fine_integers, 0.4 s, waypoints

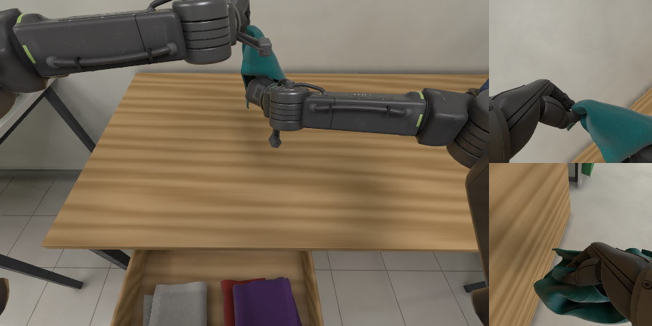R 624 -57 958, 73 -38 -57, 50 86 7, 0, tips 12 35 106, 18 43 106, 3 41 107, -11 38 102, -23 40 92. L 625 4 1122, 64 -13 -76, -75 15 -65, 2, tips 14 -31 105, 19 -48 107, 3 -43 106, -11 -38 102, -23 -40 92. Base. Head 0 52. Camera 130 0 1319, 61 0 -79, 0 -100 0
62378,-5666,95814,6042,20978,-2266,0,1190,3451,10554,1833,4335,10589,304,4099,10684,-1052,3806,10245,-2291,3998,9173,62528,363,112194,-16427,20087,-7388,165,1439,-3127,10463,1875,-4764,10703,267,-4340,10610,-1066,-3808,10204,-2324,-4014,9210,0,0,0,9,9088

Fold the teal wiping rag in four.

61611,-7061,100108,7118,22766,-372,0,1959,7856,7628,1495,1852,9192,512,2566,9720,-1051,3798,10244,-2296,3992,9172,62938,5221,109529,-15443,22572,-6639,0,1885,-7196,7820,1436,-1709,9108,444,-2984,9863,-1066,-3804,10204,-2316,-4011,9210,53,26,0,25,9091
